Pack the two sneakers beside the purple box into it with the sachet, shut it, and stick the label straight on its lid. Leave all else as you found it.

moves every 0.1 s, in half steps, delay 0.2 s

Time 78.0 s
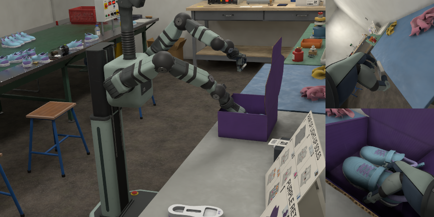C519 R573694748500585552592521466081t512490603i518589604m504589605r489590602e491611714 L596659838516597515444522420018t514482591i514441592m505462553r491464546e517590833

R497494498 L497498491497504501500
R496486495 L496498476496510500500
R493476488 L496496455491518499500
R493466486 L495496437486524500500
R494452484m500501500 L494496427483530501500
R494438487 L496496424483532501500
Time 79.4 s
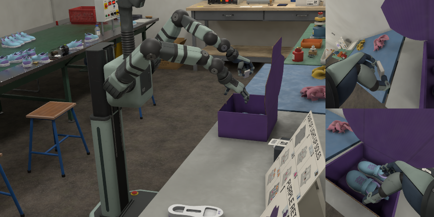C519 R571662742500585552592520466081t512490603i518589604m504590605r489590602e479596715 L595658801514597481412504453018t514482591i514441592m505462553r491464546e515586838

hold
R499498502
R498496499t500507501i500498500m500498500r500498500 L497498501
R498490489500500496500t500510501i500495501m500494500r500495500e498506489 L497500493498502499500
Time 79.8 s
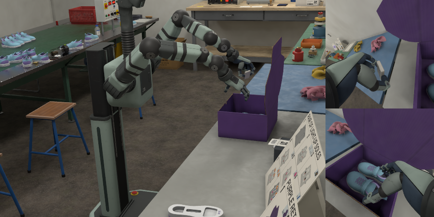C519 R571660742500585552592521466081t512490603i518589604m504590605r489590602e478595715 L595658798514597479411503455018t514482591i514441592m505462553r491464546e515586838

R498480473501504491500t500512501i500493501m500491500r500492500e489506481 L497502479497504501500
R499466450500508486500t500511500i500491500m500490500r500490500e477502473 L495504459497508501500
R500452426500510481500t500511500i500490500m500490500r500490500 L495504442497512501500
R499446413501510477500t500511500i500490500m500489500r500489500 L493504434497514501500
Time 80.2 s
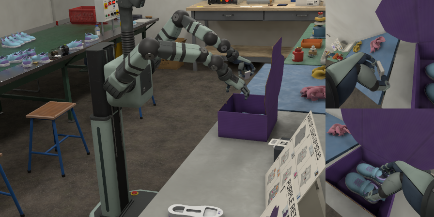C519 R572658739503585552592518465072t513499604i518584605m504584605r489585602e477595713 L595658796513597478410503456018t514482591i514441592m505462553r491464546e516587837

R499442409500512474500t500511500i500490500m500489500r500489500 L493506429497514501500
R499442409500512474500t500507500i500489500m500489500r500489500 L493506429496514500500
R500442412501512477500t500504500i500490500m500490500r500493500 L492508431496514500500
R501442413501512477500t500503500i500495500m500495500r500495500 L494506432496514500500
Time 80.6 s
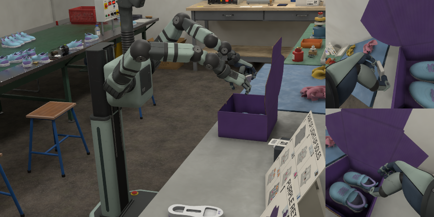C519 R573647722521583552591503458045t513513604i517571605m504571605r489571602e468595705 L594660782511596475406501465018t514482591i514441592m505462553r491464546e517590830

R501442413500512474500t500501500i500499500m499500500r500496500 L496508433496512500500
R502442411500514474500t501512498i500494499m500498499 L496512436496512500500
R502444411501514477500t500501500i500499500m500498500 L493522444497512501500
R512454422500512478500t500506499i500496499m500497500 L494538461497508501500
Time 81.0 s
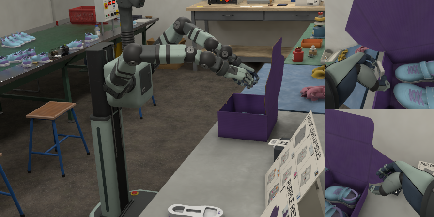C519 R574635702540577550586487450033t513517604i517562605m503562605r489563602e461598699 L593662767508596472403501474018t514482591i514441592m505462553r491464546e517594822

R525466431500510478500t500495501i500502501m500500501 L499554476497506501500
R545484445499508483500 L501570491
R556498460500506488500i500502500 L501578498
R550504475501504491500 L499578502
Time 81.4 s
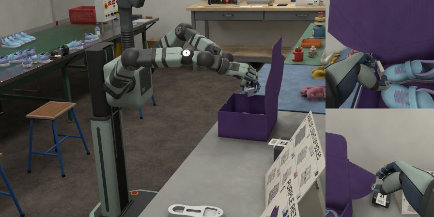C519 R578625684557569546578474443025t513522604i517559605m503560605r489561602e462602696 L592669757506595470402500481018t514482591i514441592m505462553r491464546e520601816

R530502486 L498570503
R510498495 L495550504
L495532504
L498518503
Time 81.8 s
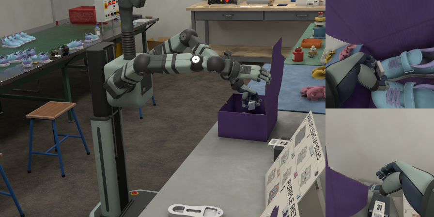C519 R589626677562565544574470441030t513518605i517561605m503561606r489561602e472608697 L593686756505595470402499481018t514482591i514441592m505462553r491464546e524608814

L501512503t499498500i501505498
L501504503t500499500i501502499
Lt500501500i500499500
hold
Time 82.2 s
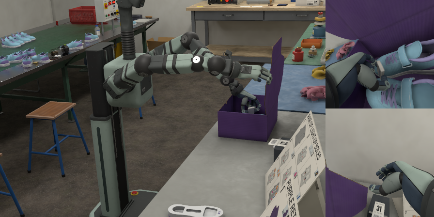C519 R589625677562565544574469440030t513518605i517561605m503561606r489561602e473609697 L592691756506595469402500481017t514482591i514442591m505462553r491464546e525611813

R497498505 Lt500501499i499499500
Lt500502500i500499500
Lt500504500i500497500
Lt499507500i499492500m500501503r500501503
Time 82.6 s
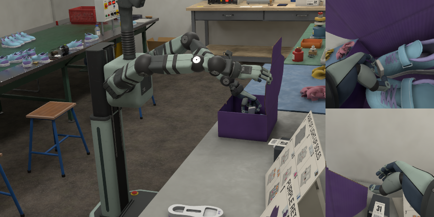C519 R589626677562565544574469440030t513518605i517561605m503561606r489561602e473609697 L592691756506595470402500481020t514483591i514440591m505462553r491464546e525611813

Lt499505500i499493500m500501506r501502505
Lt499502500i499496500m500501506r501502506
Lm500500505r500501505
Lt500499500m500500504r500500504
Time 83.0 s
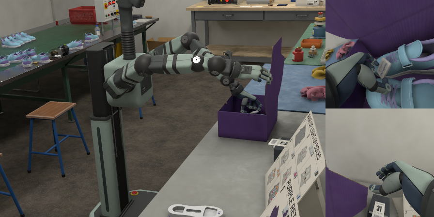C519 R589626677562565544574469440030t513518605i517561605m503561606r489561602e473609697 L592691756505595470402500481028t513489591i513433591m505463556r491465549e525611813

hold
hold
hold
hold
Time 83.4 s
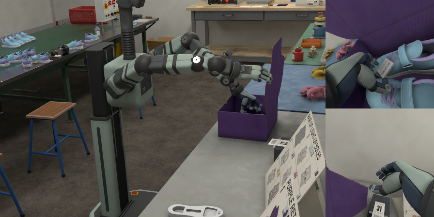C519 R589626677562565544574469440030t513518605i517561605m503561606r489561602e473609697 L592691756505595470402500481028t512489591i513432591m505463562r492466555e525611813

R498496506
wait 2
R497498505
hold
L498496503
L498484503
L498468503
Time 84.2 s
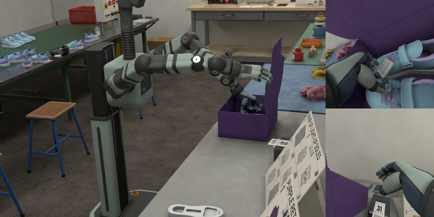C519 R589625677562565544574469440030t513518605i517561605m503561606r489561602e473608698 L592691756505595470402500481028t512489591i513432591m505463562r492466555e525611813

L498442503
L498420503
L497406505
L494404510
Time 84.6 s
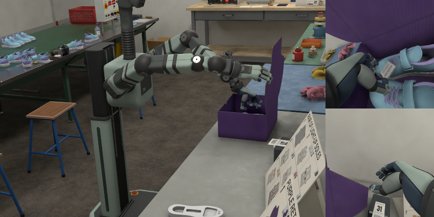C519 R589625677562565544574469440030t513518605i517561605m503561606r489561602e473608698 L593685757506595469402500481028t512489591i513432591m505463562r492466555e524607814

L493412526497502498500
L490422548493504496500
L484436573492506495500
R498498506498500499500 L480446590490508494500
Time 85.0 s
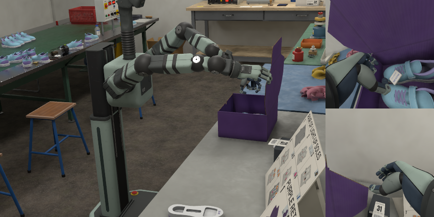C519 R589625677562565544574469440030t513518605i517561605m503561606r489561602e473608698 L592665759506595469402500482028t513489591i513432591m505463562r492466555e519597819

L478452597488510492500
L478454600488510492500
L478456597488510492500
L479460589490508494500
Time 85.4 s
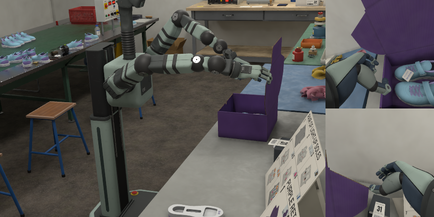C519 R589625678562565544574469441030t513518605i517561605m503561606r489561602e473608697 L588653776509592461401504487028t513489591i513432591m505463562r492466555e515585841

L483468567493506496500
L489480543495504497500
L494490520
hold
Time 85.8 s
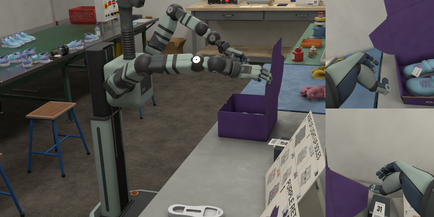C519 R589625678562565544574469441030t513518605i517561605m503561606r489561602e473609697 L584645793511588454401508492028t513489591i513432591m505463562r492466555e509581863

hold
hold
hold
Lt501502503i500498505m500500504
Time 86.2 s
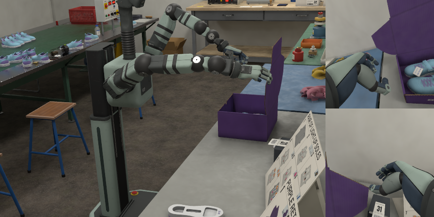C519 R589626677562565544574469440030t513518605i517561605m503561606r489561602e473609697 L584644796511588453401509493028t513489591i513432591m505463562r492466555e508582867

Lt502507510i502491511m499496519
Lt501514512i503484512m499477536
Lt500517509i504484507m500456537
Lt499514503i505493503m501454522
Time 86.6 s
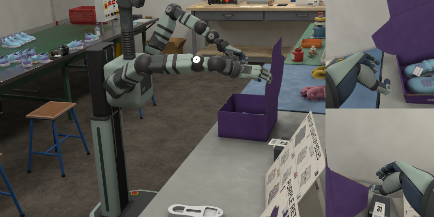C519 R589626677562565544574469440030t513518605i517561605m503561606r489561602e473609697 L584644796511588453401509493037t514493598i514425600m504462576r492466555e508582867

Li504496500m501472506
Lt499503499m501486499
hold
hold
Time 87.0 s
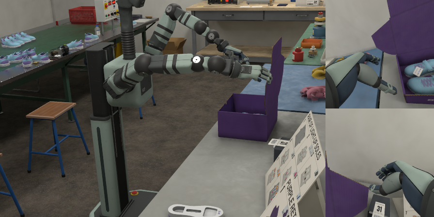C519 R589626677562565544574469440030t513518605i517561605m503561606r489561602e473609697 L584644796511588453401509493081t513509604i519412605m505415606r492466555e508582866

L512492503497502498500t500493501i501503501m500504500
L530484505493504496500t500489501i501507500m500508500e523516512
L556472510490508494500t500488501i500509500m500511500
L578460512485512490500t500489500i500510499m500511500
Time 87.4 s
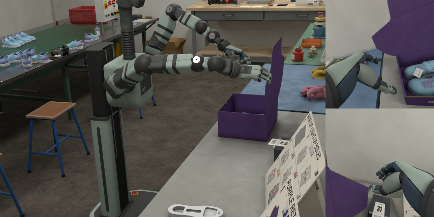C519 R589625677563565544574469440030t513518605i517561605m503561606r489561602e473609697 L586643796512587452401510494080t513506604i520414605m505414605r492466555e508582867

L591454513481514488500t500489500i500509500m500511500
L594450513480516487500t500489500i500510500m500511500
L594450513478516486500i500510500m500511500
L593450510477514488500t500495500i500511500m500507500
